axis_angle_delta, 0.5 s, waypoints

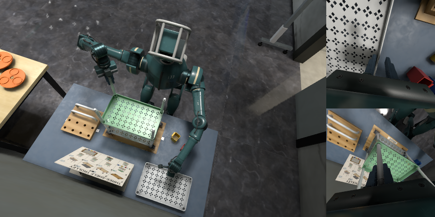R 310 -262 1100, 18 18 -97, -71 71 0, 16. L 624 256 708, 0 -1 -100, -100 1 0, 26. Base. Camera 763 111 1949, -42 -3 -91, -30 95 10

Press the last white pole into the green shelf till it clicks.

right position: 0.1 0.1 -0.8; gripper: 0.0
